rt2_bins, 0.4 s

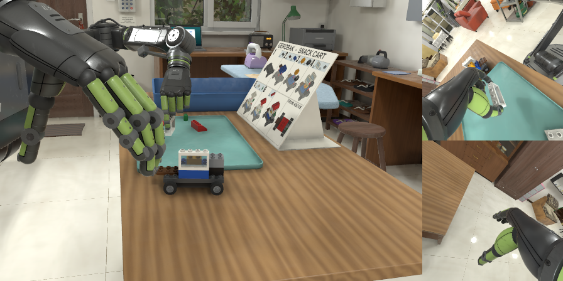R 401 -422 1046, 1 0 -100, 100 0 1, 96, tips 15 -12 123, 21 106 124, 4 106 125, -13 107 122, -28 104 102. L 380 266 890, 0 0 -100, 2 100 0, 39, tips 15 -10 124, 15 -83 125, 6 -45 63, -10 -43 56, -22 -41 51. Base. Camera 528 -783 1180, -4 95 -31, 100 4 2

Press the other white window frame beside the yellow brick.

0 128 128 128 128 128 128 0 128 128 128 128 128 128 128 128 128 128 128 128 128 128 128 143 90 144 128 128 225 193 128 128 128 128 128 128 128 128 128 128 128 128 128 128 128 128 128 128
